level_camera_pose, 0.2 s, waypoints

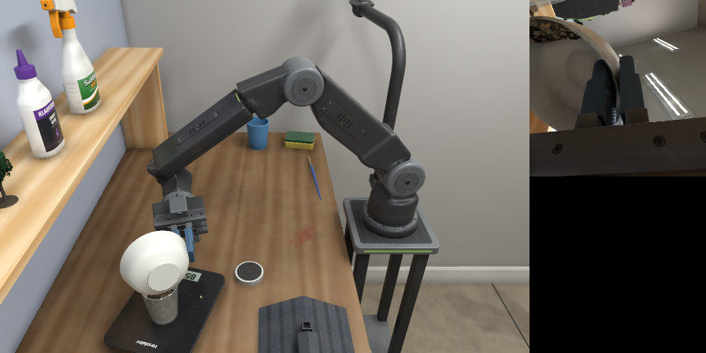R -142 534 560, 23 26 -94, 97 -3 23, 8. Camera 698, 0 55 83, 100 0 0
R464633390523526406597497523008

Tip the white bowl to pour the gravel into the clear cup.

R464634390523524406597497523000
